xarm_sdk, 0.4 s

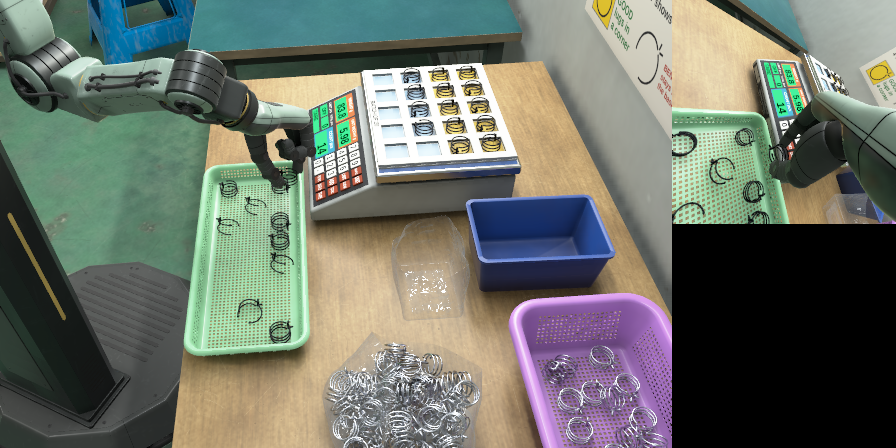R 150 -488 82, -6 -19 -98, 96 -26 0, 13, tips 20 35 149, 20 80 150, 8 52 83, -13 48 74. Base. Camera -580 -956 822, 62 33 -71, 43 -90 -4
arm.set_servo_cartesian([149.8, -488.2, 81.5, -179.7, 11.5, 74.7])
arm.set_gripper_position(93)
arm.move_thumb(19.7, 34.5, 148.8)
arm.move_index(20.3, 79.9, 150.4)
arm.move_middle(8.4, 52.4, 82.7)
arm.move_ring(-13.3, 48.4, 73.6)
base.move(0.0, 0.0, 0.0)

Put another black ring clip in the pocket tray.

arm.set_servo_cartesian([181.7, -555.1, 144.6, -180.0, 11.6, 78.0])
arm.set_gripper_position(0)
arm.move_thumb(20.5, 40.3, 147.5)
arm.move_index(21.1, 73.8, 149.0)
arm.move_middle(8.4, 53.0, 78.6)
arm.move_ring(-13.3, 49.5, 70.7)
base.move(0.1, 0.1, 0.0)
